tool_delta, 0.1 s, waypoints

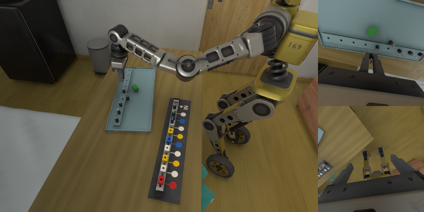R 287 341 1027, 0 100 0, 59 0 81, 110. L -167 553 690, -8 100 0, -8 -1 -100, 12. Base. Camera 641, 1 73 68, 100 -1 0

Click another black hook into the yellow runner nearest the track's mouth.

R500500500 L513514494501501511488 B500500500
